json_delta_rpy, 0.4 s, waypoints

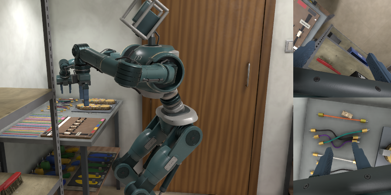R 407 -637 85, -3 -38 -92, -100 9 0, 41. L 401 162 231, 0 0 -100, 0 100 0, 110. Base. Camera 582 1465 582, -33 -91 -26, -94 34 0

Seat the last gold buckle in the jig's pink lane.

{"right": {"position": {"x": -19.7, "y": -54.5, "z": -27.2}, "rotation": {"roll": -6.6, "pitch": 0.7, "yaw": -24.5}}, "left": {"position": {"x": 0.0, "y": -0.1, "z": 0.0}}, "base": {"forward": 0.1, "left": 0.1, "turn_left": 0.0}}
